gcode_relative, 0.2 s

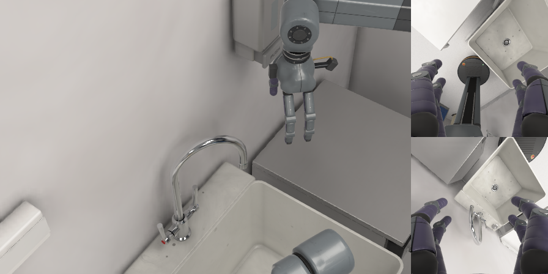R 464 -589 1301, 3 1 -100, -2 100 1, 132, tips 22 -76 176, 22 76 176, -22 76 176, -22 -76 176. L 526 -95 1230, 0 0 -100, 0 -100 0, 151, tips 22 88 176, 22 -88 176, -22 -88 176, -22 88 176. Camera 749 446 2491, -5 -64 -77, -99 14 -5

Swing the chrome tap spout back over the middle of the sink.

T1 G91 G1 X22.2 Y-5.4 Z-2.3 A0.2 B-2.7 C1.7 S118.6
T1 M100 (thumb) 0.0 3.0 0.0
T1 M100 (index) 0.0 -9.0 0.0
T1 M100 (middle) 0.0 -9.0 0.0
T1 M100 (ring) 0.0 9.0 0.0
